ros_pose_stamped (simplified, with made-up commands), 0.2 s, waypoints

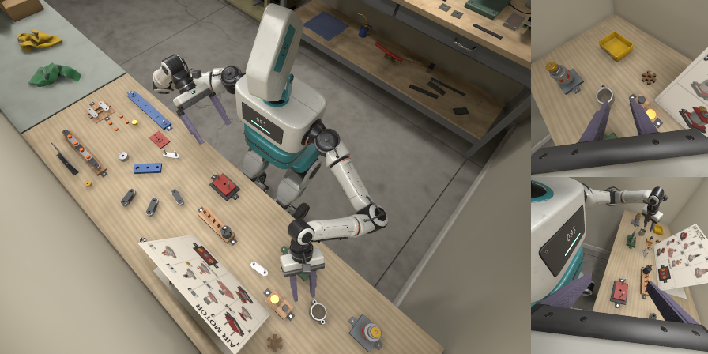R 294 -105 269, 9 74 -66, 99 2 15, 128. L 500 496 119, 34 45 -82, 80 -60 0, 48. Base. Camera 700 456 1151, -38 -29 -88, -65 76 3
right_pose: {position: {x: 0.2936, y: -0.1046, z: 0.2689}, orientation: {x: -0.617, y: -0.671, z: -0.332, w: 0.240}}
right_gripper: {position: 0.1280}
left_pose: {position: {x: 0.5000, y: 0.4958, z: 0.1186}, orientation: {x: -0.854, y: -0.426, z: -0.266, w: 0.132}}
left_gripper: {position: 0.0475}
base: {forward: 0.0000, left: 0.0000, turn_left: 0.000}

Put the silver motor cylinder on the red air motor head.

right_pose: {position: {x: 0.2932, y: -0.1057, z: 0.2689}, orientation: {x: -0.617, y: -0.671, z: -0.332, w: 0.240}}
left_pose: {position: {x: 0.4943, y: 0.5304, z: 0.1086}, orientation: {x: -0.788, y: -0.540, z: -0.245, w: 0.167}}
left_gripper: {position: 0.0753}
